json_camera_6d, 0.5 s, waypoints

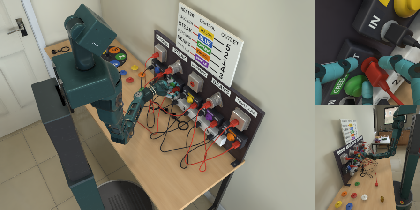R 105 -102 1611, 76 -4 65, -38 78 50, 38, tips 0 -25 152, 24 14 153, -25 15 153. Base. Camera 1308, 1 -68 -73
{"arm": {"position": [0.105, -0.102, 1.611], "rotation": [0.527, 0.627, -0.574, -0.384, 0.778, 0.497], "gripper": 0.038, "thumb": [0.000, -0.025, 0.152], "index": [0.024, 0.014, 0.153], "middle": [-0.025, 0.015, 0.153]}, "base": [0.000, 0.000, 0.000]}

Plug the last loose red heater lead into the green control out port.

{"arm": {"position": [0.085, -0.086, 1.609], "rotation": [0.572, 0.608, -0.551, -0.345, 0.788, 0.511], "gripper": 0.037, "thumb": [0.000, -0.027, 0.153], "index": [0.024, 0.014, 0.153], "middle": [-0.023, 0.014, 0.153]}, "base": [0.000, 0.000, 0.000]}
